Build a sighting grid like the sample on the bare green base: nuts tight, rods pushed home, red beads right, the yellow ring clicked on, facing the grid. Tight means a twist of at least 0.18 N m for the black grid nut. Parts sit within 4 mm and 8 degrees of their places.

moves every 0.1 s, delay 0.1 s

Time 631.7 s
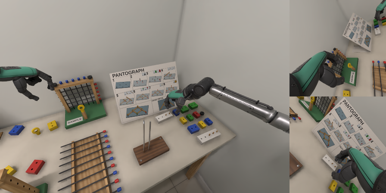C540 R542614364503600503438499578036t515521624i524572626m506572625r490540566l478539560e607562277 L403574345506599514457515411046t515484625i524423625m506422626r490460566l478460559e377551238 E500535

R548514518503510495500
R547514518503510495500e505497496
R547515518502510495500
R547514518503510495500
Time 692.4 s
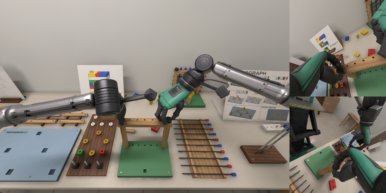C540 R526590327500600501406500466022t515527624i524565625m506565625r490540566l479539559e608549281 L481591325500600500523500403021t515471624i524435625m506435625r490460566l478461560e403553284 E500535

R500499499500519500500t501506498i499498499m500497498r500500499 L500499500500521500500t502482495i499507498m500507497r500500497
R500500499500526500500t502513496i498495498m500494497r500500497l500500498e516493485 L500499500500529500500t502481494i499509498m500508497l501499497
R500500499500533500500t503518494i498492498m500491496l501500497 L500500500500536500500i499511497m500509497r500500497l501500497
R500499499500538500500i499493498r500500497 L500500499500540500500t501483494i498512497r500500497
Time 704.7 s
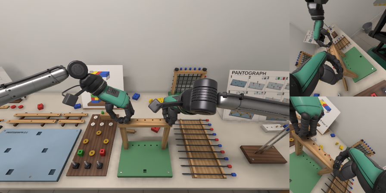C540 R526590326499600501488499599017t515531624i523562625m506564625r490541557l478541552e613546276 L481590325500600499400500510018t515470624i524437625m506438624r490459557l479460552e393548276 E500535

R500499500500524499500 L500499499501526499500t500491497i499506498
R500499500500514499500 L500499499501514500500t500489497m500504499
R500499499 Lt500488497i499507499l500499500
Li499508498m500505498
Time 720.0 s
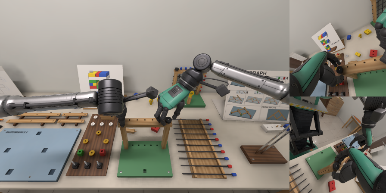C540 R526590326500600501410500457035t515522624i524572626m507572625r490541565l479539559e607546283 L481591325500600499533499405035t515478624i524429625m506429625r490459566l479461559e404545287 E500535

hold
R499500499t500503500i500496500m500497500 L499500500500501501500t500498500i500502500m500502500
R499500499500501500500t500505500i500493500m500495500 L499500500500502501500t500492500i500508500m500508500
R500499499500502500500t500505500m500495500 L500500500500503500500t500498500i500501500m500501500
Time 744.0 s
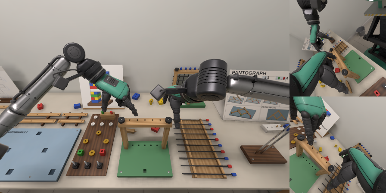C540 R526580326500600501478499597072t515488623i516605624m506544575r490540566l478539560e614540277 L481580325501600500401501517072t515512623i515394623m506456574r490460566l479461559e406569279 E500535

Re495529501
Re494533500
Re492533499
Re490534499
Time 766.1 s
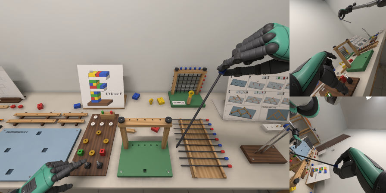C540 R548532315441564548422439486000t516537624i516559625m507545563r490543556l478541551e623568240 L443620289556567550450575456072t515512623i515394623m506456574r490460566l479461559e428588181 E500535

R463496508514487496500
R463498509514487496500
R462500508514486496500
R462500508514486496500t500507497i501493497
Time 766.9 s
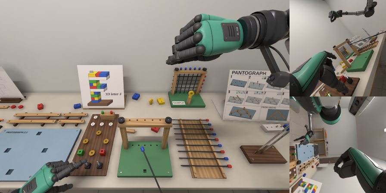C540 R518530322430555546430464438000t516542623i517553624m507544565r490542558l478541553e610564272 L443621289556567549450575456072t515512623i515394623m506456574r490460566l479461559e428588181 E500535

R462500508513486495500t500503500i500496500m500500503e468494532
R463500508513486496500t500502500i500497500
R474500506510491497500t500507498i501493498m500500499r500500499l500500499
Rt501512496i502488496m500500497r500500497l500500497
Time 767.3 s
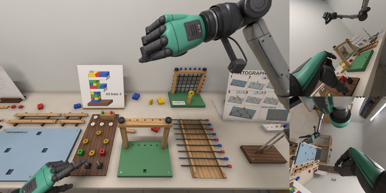C540 R502530325425551542443482420000t515541625i516554626m506544575r490540566l479539559e597562286 L443620289556567549450575456072t515512623i515394623m506456574r490460566l479461559e428588181 E500535

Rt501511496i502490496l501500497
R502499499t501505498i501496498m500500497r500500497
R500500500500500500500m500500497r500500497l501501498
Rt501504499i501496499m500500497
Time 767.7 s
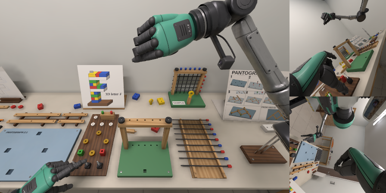C540 R499530326425550542445487418000t515543624i517553626m506544572r490540563l479539557e594561288 L443621289556567549450575456072t515512623i515394623m506456574r490460566l479461559e428588181 E500535

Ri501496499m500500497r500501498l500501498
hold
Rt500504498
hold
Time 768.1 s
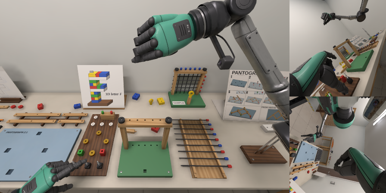C540 R499530326425551542445487418000t515542624i517554626m506544568r491541560l479541554e594561288 L443621289556567549450575456072t515512623i515394623m506456574r490460566l479461559e428588181 E500535

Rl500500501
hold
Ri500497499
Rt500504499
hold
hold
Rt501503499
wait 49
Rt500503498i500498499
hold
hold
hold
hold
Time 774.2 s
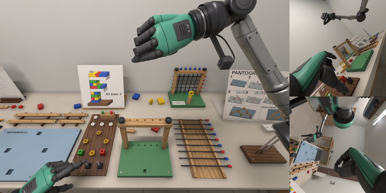C540 R499530326425551542445487418000t515542623i517553625m506544568r490541560l479541555e594561288 L443621289556567549450575456072t515512623i515394623m506456574r490460566l479461559e428588181 E500535

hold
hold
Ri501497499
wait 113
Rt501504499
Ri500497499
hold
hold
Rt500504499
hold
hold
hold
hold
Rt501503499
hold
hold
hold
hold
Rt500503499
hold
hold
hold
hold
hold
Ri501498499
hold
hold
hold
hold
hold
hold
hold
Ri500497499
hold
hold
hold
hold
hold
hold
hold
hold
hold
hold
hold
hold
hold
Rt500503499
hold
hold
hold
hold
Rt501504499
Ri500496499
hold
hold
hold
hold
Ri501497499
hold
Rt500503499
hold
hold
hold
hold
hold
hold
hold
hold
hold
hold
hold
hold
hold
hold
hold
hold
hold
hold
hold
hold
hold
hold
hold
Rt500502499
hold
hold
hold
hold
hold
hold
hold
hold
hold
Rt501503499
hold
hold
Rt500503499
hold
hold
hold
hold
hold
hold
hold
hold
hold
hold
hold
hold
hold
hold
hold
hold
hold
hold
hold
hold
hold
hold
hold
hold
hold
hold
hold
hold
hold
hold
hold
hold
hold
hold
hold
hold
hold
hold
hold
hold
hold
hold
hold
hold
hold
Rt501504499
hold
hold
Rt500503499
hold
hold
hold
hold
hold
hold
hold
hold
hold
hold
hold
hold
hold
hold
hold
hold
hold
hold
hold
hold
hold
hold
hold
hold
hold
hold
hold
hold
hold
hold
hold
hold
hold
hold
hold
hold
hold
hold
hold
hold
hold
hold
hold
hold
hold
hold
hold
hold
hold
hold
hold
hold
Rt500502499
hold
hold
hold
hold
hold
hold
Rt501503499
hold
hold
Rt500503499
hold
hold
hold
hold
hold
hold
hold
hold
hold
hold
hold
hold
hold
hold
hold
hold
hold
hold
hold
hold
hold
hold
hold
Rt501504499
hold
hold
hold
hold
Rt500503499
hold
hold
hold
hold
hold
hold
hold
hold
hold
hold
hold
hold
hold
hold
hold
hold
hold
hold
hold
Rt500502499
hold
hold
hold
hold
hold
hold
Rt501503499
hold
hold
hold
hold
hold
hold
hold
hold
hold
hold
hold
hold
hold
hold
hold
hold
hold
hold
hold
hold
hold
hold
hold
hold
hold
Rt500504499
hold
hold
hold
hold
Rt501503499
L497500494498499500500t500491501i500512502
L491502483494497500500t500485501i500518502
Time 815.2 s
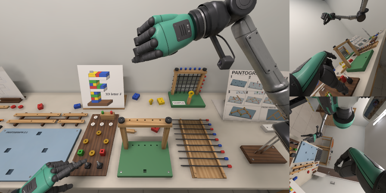C540 R499530326425551542445487418000t515542623i517554625m506544568r490541560l479541555e594561288 L443621289556567549450575456072t515512623i515395623m506456574r490460566l479461559e428588181 E500535

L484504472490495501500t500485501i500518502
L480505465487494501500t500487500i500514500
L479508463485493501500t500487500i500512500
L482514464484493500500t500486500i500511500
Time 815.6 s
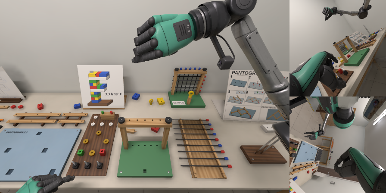C540 R499530326425551542445487418000t515542623i517554625m506544568r490541560l479541555e594561288 L436623277552574543453566442043t515494624i515416625m506456574r490460566l479461559e430582174 E500535

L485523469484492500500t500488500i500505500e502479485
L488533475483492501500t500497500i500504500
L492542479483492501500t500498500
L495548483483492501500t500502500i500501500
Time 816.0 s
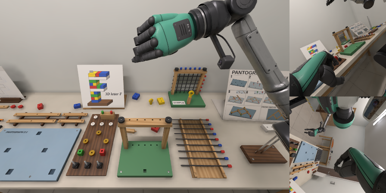C540 R499530326425551542445487418000t515542623i517554625m506544568r490541560l479541555e594561288 L430633264547583530460550423028t515483624i515424625m506456574r490460566l479461559e431573167 E500535

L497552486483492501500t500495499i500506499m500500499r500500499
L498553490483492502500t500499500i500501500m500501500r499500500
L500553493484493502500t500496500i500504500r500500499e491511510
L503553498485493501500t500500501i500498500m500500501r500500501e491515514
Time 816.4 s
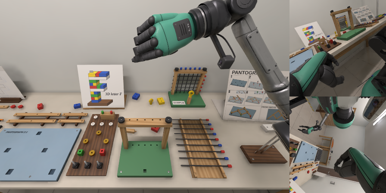C540 R499530326425551542445487418000t515542623i517554625m506544568r490541560l479541555e594561288 L429655258544589514469530410024t515481624i516428625m506457574r490460566l479461559e430575169 E500535

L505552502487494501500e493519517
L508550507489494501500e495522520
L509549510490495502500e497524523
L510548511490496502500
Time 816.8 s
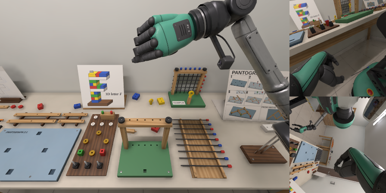C540 R499530326425551542445487418000t515542623i517554625m506544568r490541560l479541555e594561288 L432677259543590502478513403025t515481625i516426625m506456574r490460567l479461559e427583176 E500535

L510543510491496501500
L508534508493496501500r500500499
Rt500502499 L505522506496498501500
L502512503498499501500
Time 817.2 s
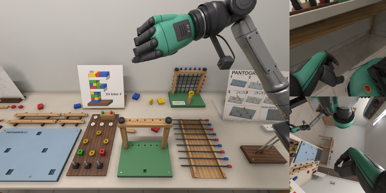C540 R499530326425551542445487418000t515542623i517554625m506544568r490541560l479541555e594561287 L435694262542591494483501402025t515481625i516426625m506456575r490460566l479461559e428592186 E500535

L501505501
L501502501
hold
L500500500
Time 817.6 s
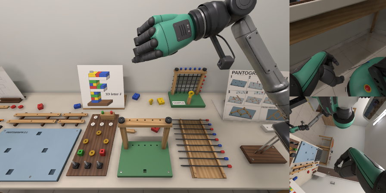C540 R499530326425551542445487418000t515542623i517553625m506544568r490541560l479541555e594561288 L436696263541591493483500401025t515481625i516426625m506456575r490460566l479461559e428594188 E500535

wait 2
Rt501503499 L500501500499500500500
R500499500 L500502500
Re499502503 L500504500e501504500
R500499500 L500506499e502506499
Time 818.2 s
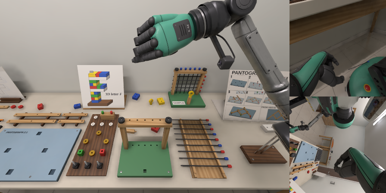C540 R499530326425551542445487418000t515542623i517553625m506544568r490541560l479541555e594561288 L436697263541591492483499401025t515481625i516426625m506456575r490460566l479461559e428594189 E500535

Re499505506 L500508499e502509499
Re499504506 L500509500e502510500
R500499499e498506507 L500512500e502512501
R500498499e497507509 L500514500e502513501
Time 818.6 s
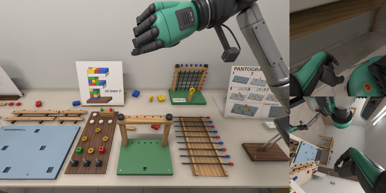C541 R499525324425551542445487418000t515542623i517553625m506544568r490541560l479541555e594558288 L436696261541591492483499401025t515481625i516426625m506456575r490460566l479461559e429593187 E500535

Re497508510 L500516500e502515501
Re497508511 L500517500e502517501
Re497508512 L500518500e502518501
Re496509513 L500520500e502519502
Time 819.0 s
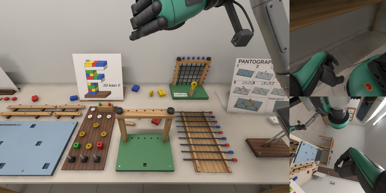C542 R499517321425551542445487418000t515542623i517553625m506544568r490541560l479541555e593553289 L436695258541591492483499401025t515481625i516426625m506456575r490460566l479461559e429591185 E500535

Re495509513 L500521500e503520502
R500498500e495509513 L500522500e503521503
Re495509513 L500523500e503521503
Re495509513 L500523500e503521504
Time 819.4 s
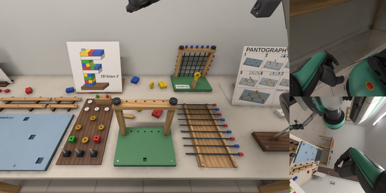C545 R499507317425551542445487418000t515542623i517553625m506544568r490541560l479541555e591546289 L436694253541591492483499401025t515481625i516426625m506456575r490460566l479461559e430589181 E500535

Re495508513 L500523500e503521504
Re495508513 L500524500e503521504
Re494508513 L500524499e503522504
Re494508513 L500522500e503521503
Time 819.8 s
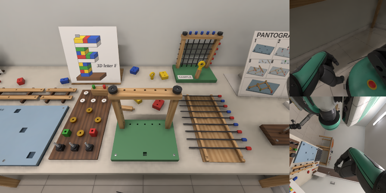C548 R499496312425551542445487418000t515542623i517553625m506544568r490541560l479541555e589539290 L436693248541591492483499401025t515481625i516426625m506456575r490460566l479461559e432587178 E500535

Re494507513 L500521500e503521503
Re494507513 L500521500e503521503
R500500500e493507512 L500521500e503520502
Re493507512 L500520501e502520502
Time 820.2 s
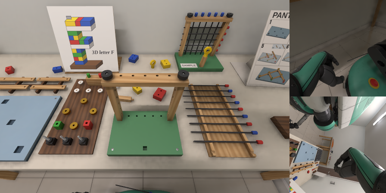C551 R499484306425551542445487418000t515542623i517553625m506544568r490541560l479541555e586530289 L436690242541591492483499401025t515481625i516426625m506456575r490460566l479461559e433584174 E500535

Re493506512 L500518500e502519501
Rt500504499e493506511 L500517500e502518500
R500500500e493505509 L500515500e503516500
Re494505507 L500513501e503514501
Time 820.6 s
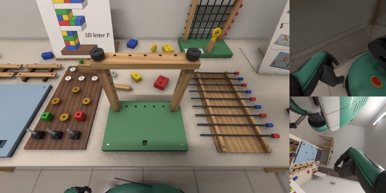C555 R499471300425551542445487418000t515542623i517553625m506544568r490541560l479541555e584519288 L436684236541591492483499401025t515481625i516426625m506456575r490460566l479461559e434578168 E500535

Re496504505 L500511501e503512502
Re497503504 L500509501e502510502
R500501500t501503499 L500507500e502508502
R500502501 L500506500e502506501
